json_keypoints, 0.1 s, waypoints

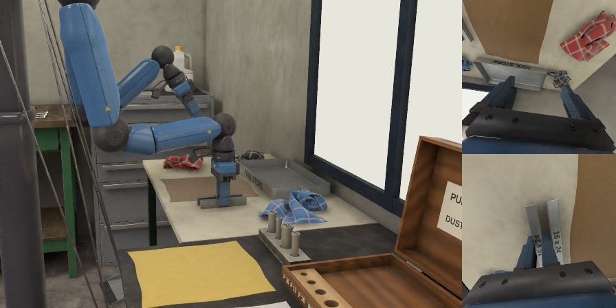R 459 -155 819, 0 0 -100, -3 100 0, 16. L 449 171 1028, 50 0 -87, 0 100 0, 94. Base. Camera 80 -1522 1289, 27 93 -23, 96 -28 1
{"right": {"points": [458.9, -154.1, 939.1, 459.9, -172.4, 819.2, 458.8, -136.7, 819.0]}, "left": {"points": [389.2, 170.9, 1132.1, 449.0, 228.0, 1028.1, 448.7, 114.0, 1027.8]}, "base": [0.0, 0.0, 0.000]}

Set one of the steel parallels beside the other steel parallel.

{"right": {"points": [459.2, -154.0, 938.8, 460.1, -175.4, 818.9, 458.8, -133.7, 818.7]}, "left": {"points": [390.0, 171.0, 1131.7, 449.1, 228.0, 1027.2, 448.8, 114.0, 1027.1]}}
